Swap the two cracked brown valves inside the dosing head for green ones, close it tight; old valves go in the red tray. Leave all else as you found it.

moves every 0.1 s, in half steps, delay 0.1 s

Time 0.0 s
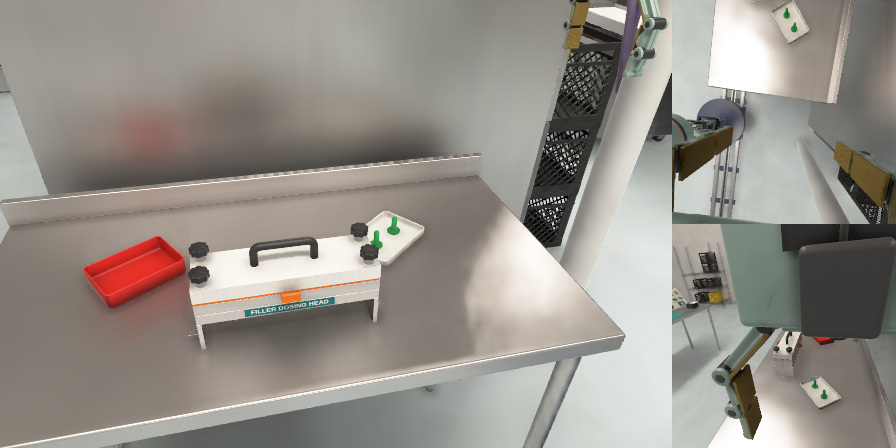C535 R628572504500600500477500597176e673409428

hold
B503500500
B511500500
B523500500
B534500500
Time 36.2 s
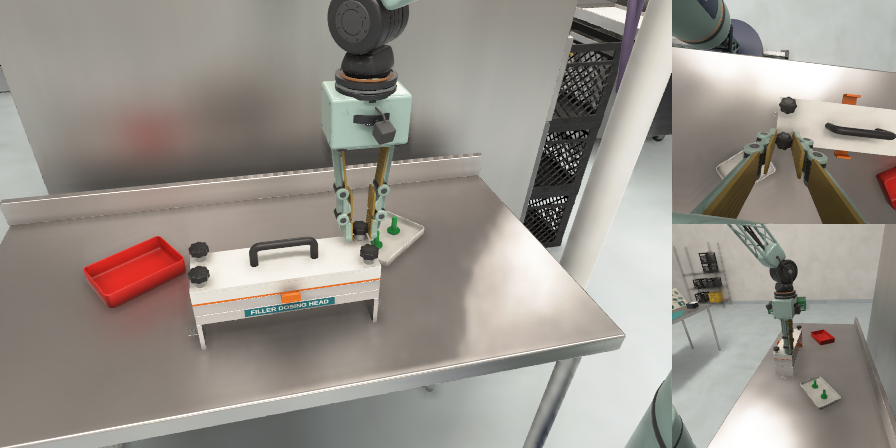C535 R509620429500600500404500472030e579451385

R500500500500424500500
R500500500500452500500
R500500500500482500500
hold
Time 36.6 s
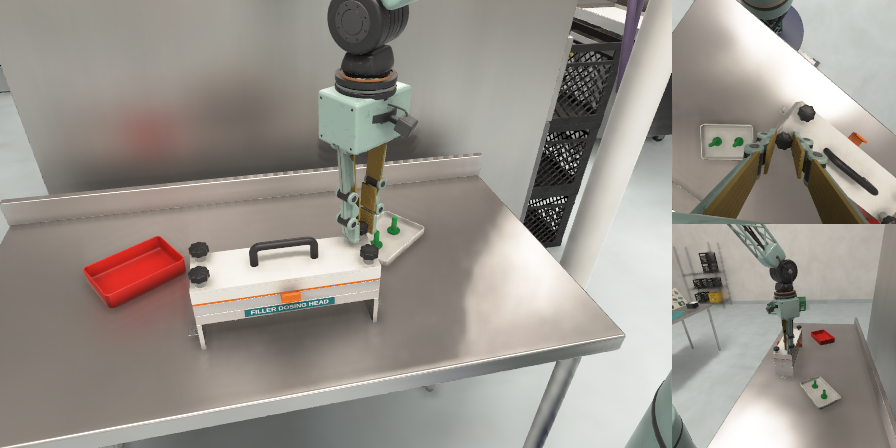C535 R509620429500600500430500429030e579451385

hold
R500500500500534500510
R500500500500566500508
R500500500500580500500
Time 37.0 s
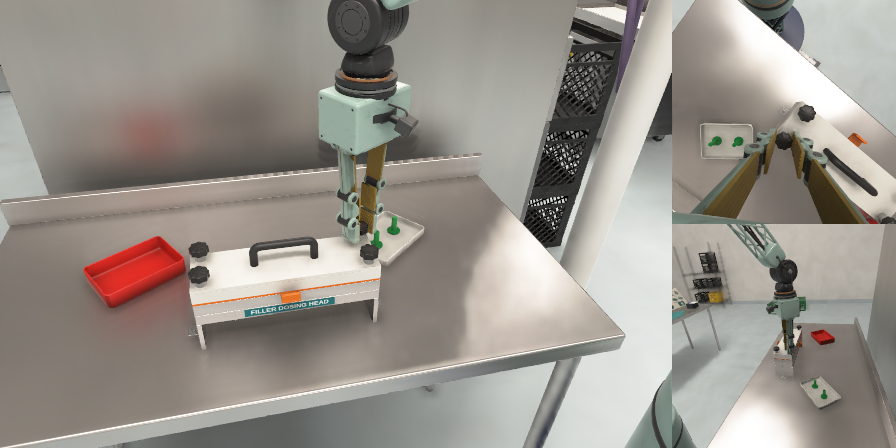C535 R509620429500600500425500434030e579451385

R500500500500582500500
R500500500500582500500
R500500500500580500500
R500500500500580500500
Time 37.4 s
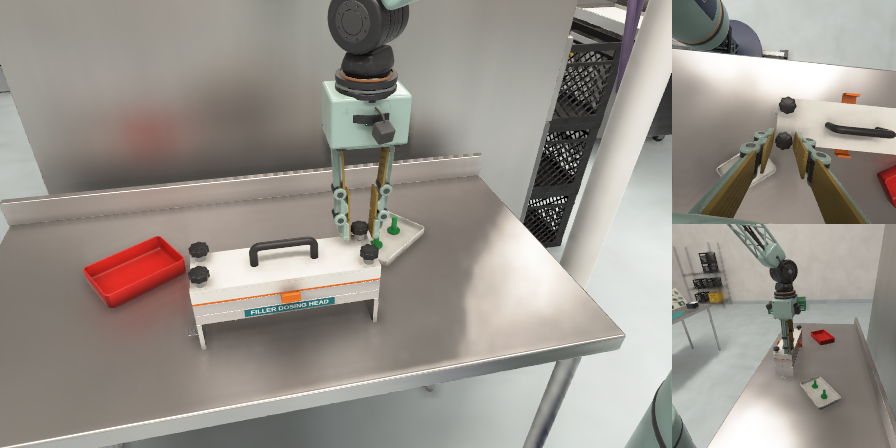C535 R509620429500600500401500489038e579451385

R500500500500580500500
R500500500500580500500
R500500500500580500500
R500500500500580500500
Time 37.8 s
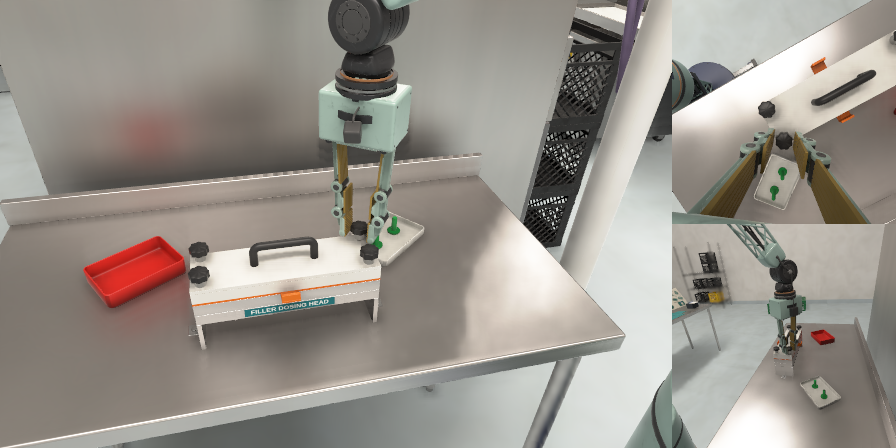C535 R509620429500600500412500547038e579451385

R500500500500580500500
R500500500500580500500
R500500500500580500500
R500500500500580500500
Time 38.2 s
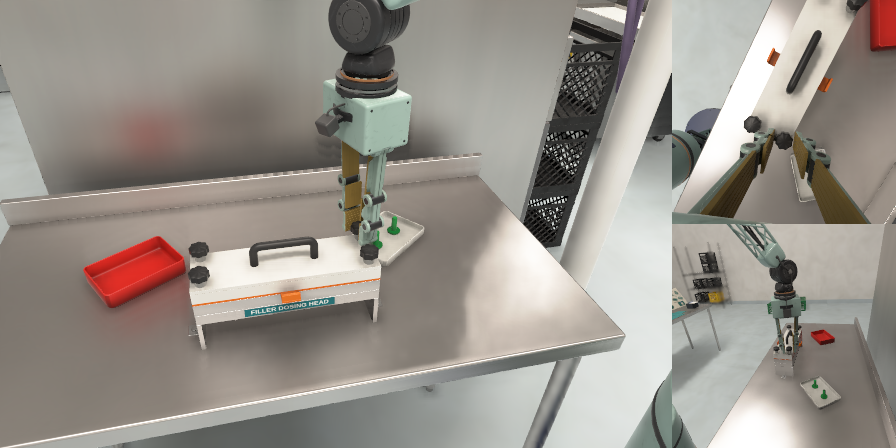C535 R509620429500600500453500588038e579451385

R500500500500580500500
R500500500500580500500
R500500500500580500500
R500500500500580500500
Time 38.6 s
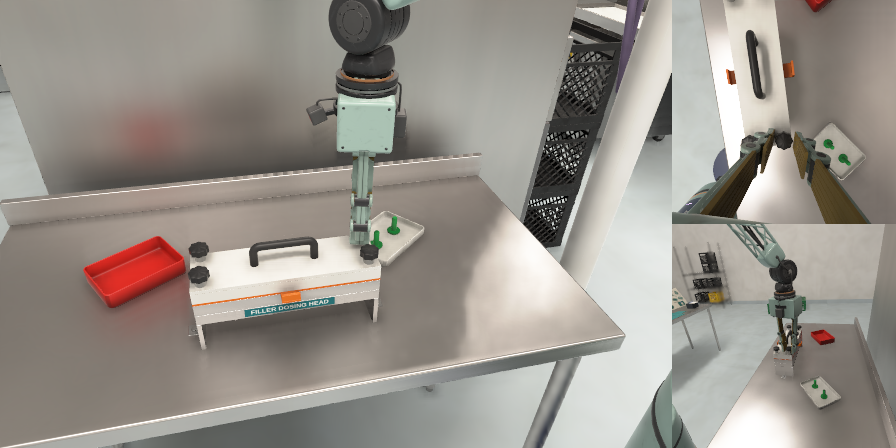C535 R509620429500600500511500599038e579451385

R500500500500580500500
R498500501500580500500
R498500501500580500500
R500500500500580500500
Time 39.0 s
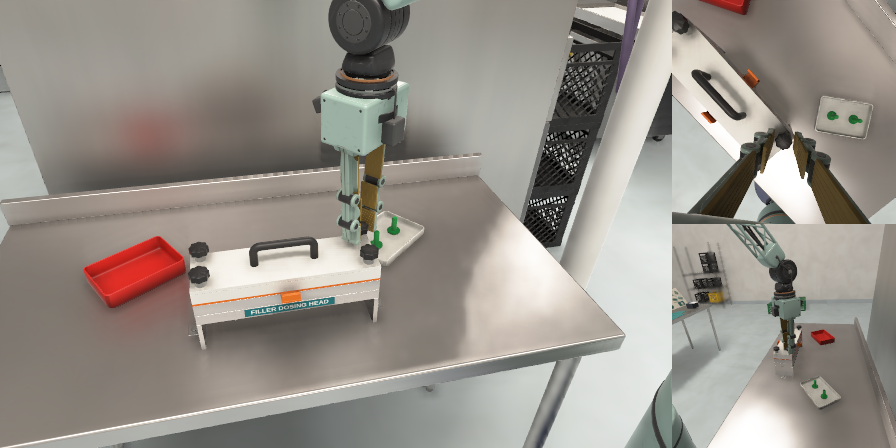C535 R509620429500600500565500576038e579451385

R502500499500580500500
R500500500500580500500
R500500500500580500500
R500500500500580500500
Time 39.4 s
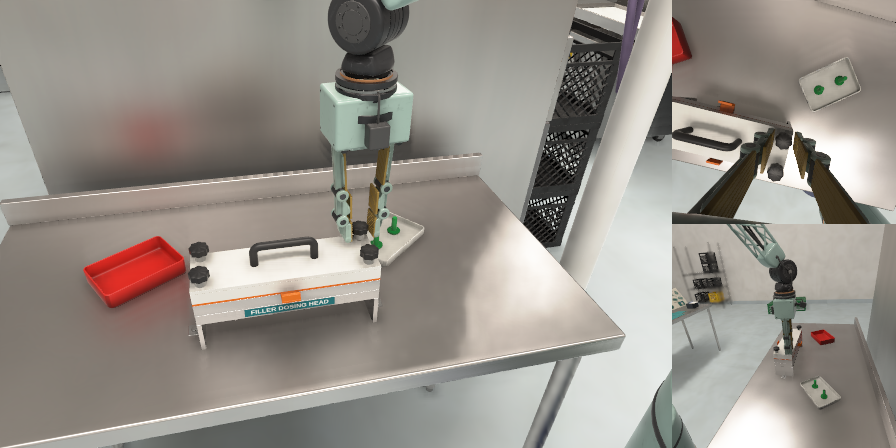C535 R509620429500600500597500526038e579451385

R500500500500580500500
R500500500500580500500
R500500500500580500500
R500498500500580500500
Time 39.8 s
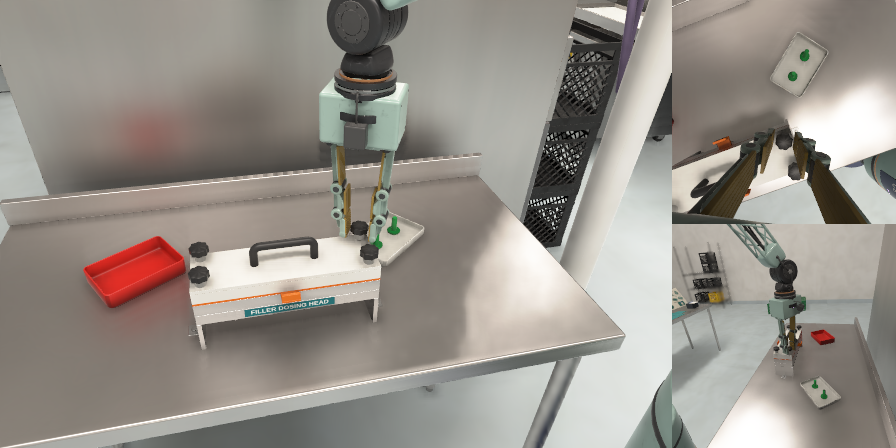C535 R509620429500600500594500467038e579451385

R500500500500580500500
R500500500500580500500
R500500500500580500500
R500500500500580500500
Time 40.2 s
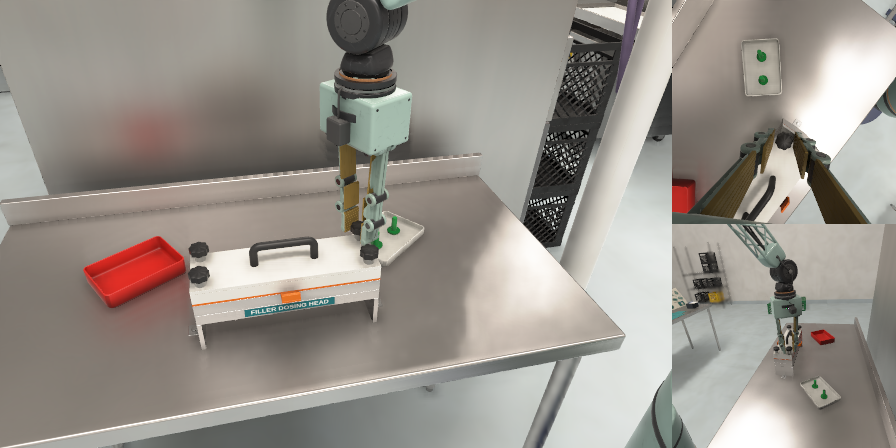C535 R509620429501600500559500419038e579451385

R500500500501568502462
R500500500501512502500
R500500500500454500500
R500500500500424500500
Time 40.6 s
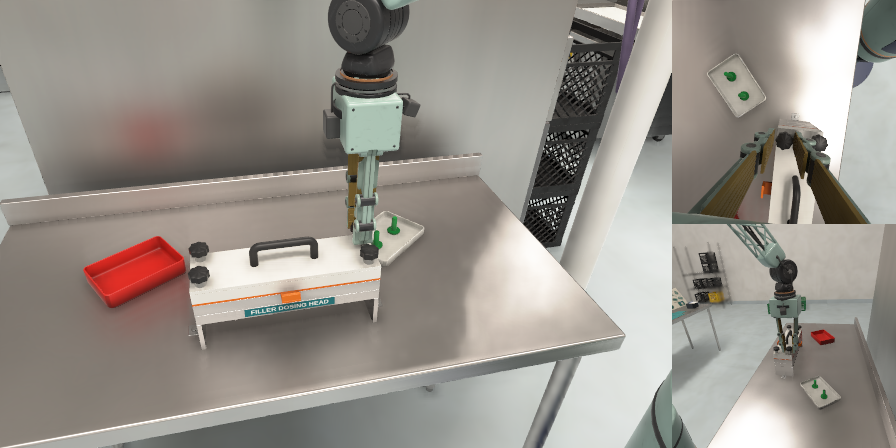C535 R509620429500600500523500403033e579451385

R500500500500418500500
R500500500500418500500
R500500500500418500500
R500500500500418500500
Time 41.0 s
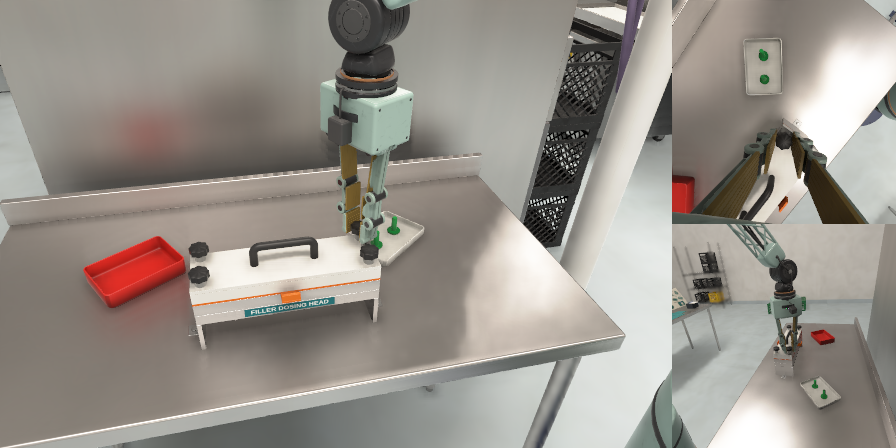C535 R509620429500600500572500431030e579451385

R500500500499418498500
R500500500500420500500
R500500500500420500500
R500500500500420500500
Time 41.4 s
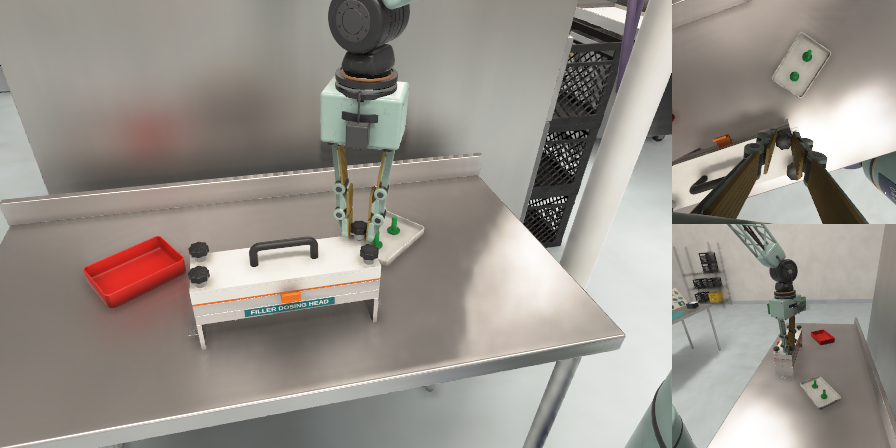C535 R509620429500600500599500484030e579451385

R500500500500420500500
R500500500500420500500
R500500500500420500500
R500500500500418500500
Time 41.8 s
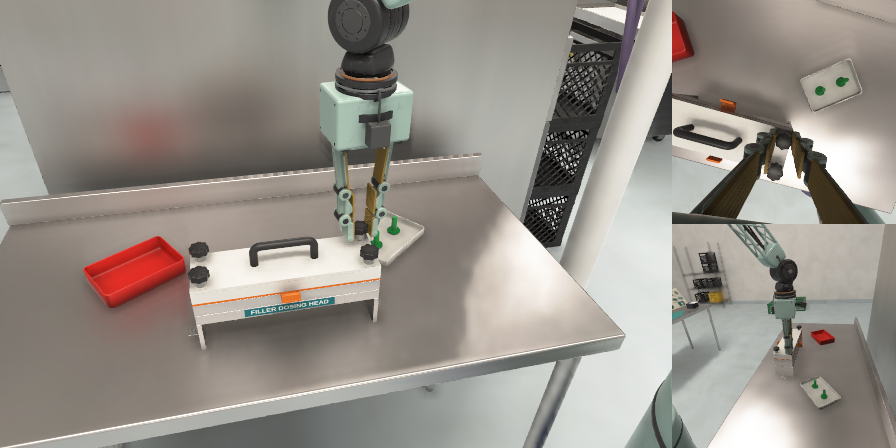C535 R509619429500600500591500542030e579451385

R500500500500420500500
R500500500500420500500
R500500500500420500500
R500500500500420500500
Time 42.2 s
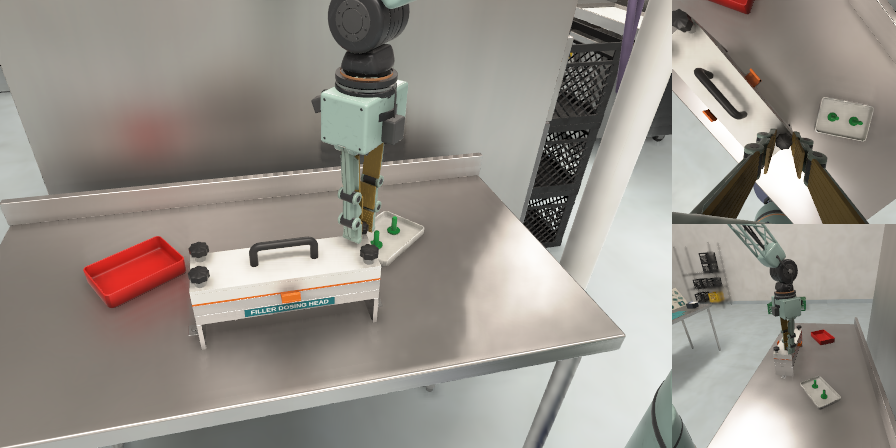C535 R509619429500600500551500586030e579451385

R500500500500420500500
R500500500500418500500
R500500500500420500500
R500500500500420500500
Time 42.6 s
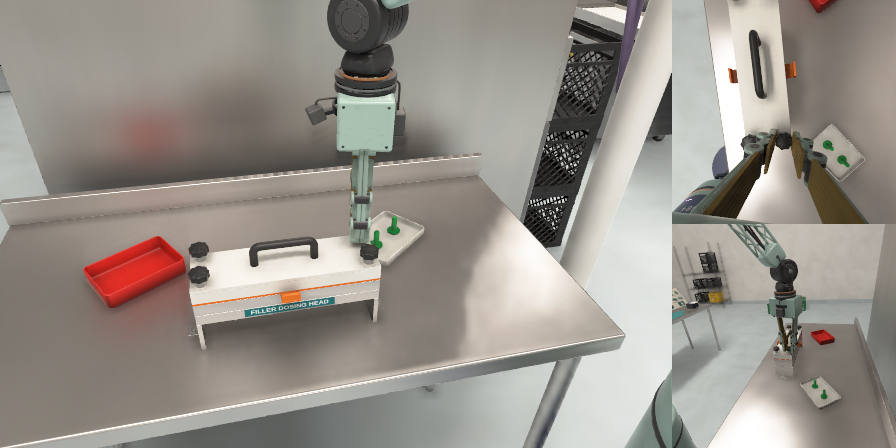C535 R509619429500600500493500600030e579451385

R500500500500420500500
R500500500500420500500
R500500500500420500500
R500500500500420500500
